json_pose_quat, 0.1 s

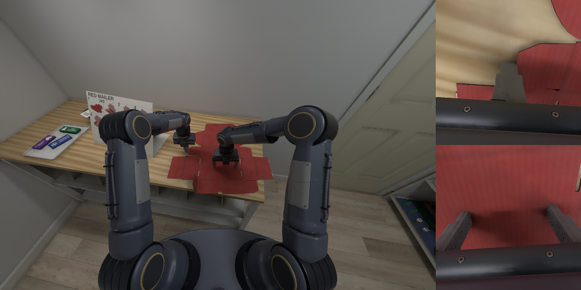R 476 -39 15, 0 0 -100, -1 -100 0, 100. L 582 179 19, 0 5 -100, -1 -100 -5, 0. Base. Head 0 49. Camera 50 0 668, 66 0 -75, 0 -100 0
{"right": {"position": [0.476, -0.039, 0.015], "rotation": [0.000, 1.000, -0.006, 0.000], "gripper": 0.100}, "left": {"position": [0.582, 0.179, 0.019], "rotation": [0.023, -1.000, 0.006, 0.000], "gripper": 0.000}, "base": [0.000, 0.000, 0.000], "head": [-0.002, 0.849]}

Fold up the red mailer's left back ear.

{"right": {"position": [0.476, -0.040, 0.006]}, "left": {"position": [0.582, 0.173, 0.038], "rotation": [0.005, -1.000, 0.005, 0.000]}}
